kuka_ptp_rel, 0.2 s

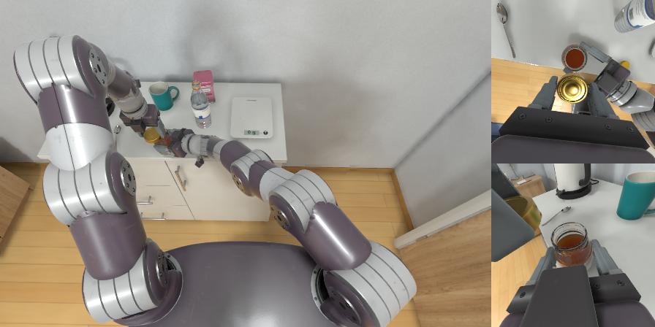R joints -37 84 27 21 -61 -30 45, 564 311 54, 39 84 -39, 91 -42 0, 70. L joints 17 44 2 95 5 31 158, 521 316 156, 15 -1 -99, -1 -100 1, 58. Torso joints 764. Camera 12 4 805, 52 1 -85, 2 -100 0

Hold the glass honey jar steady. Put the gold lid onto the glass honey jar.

R: GRIP(56.0)
L: PTP_REL {A1 -0.21, A2 1.19, A3 -0.36, A4 -1.61, A5 -0.30, A6 1.04, A7 0.51}
L: GRIP(46.0)
